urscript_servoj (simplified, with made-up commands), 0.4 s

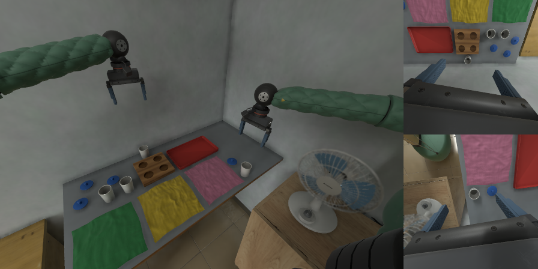R joints 101 82 -103 119 -84 83 -73, 611 -483 294, -1 12 -99, 95 33 3, 110. L joints 100 22 -88 81 98 -97 60, 871 -4 462, 0 0 -100, 0 100 0, 110. Torso joints 854. Base. Camera 146 -40 744, 75 -31 -58, -38 -92 0
right: servoj([1.7606, 1.4338, -1.7964, 2.0826, -1.4724, 1.4536, -1.2664])
right: rq_move(0)
left: servoj([1.7479, 0.3835, -1.5364, 1.4154, 1.7129, -1.6903, 1.0445])
left: rq_move(0)
set_torso([0.854])
set_base([0.000, 0.000, 0.0000])

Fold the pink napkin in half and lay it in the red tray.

right: servoj([1.8585, 1.4021, -1.8980, 2.0821, -1.4934, 1.4607, -1.2026])
left: servoj([1.7476, 0.3837, -1.5367, 1.4164, 1.7125, -1.6901, 1.0452])
set_base([0.000, 0.000, -0.0002])
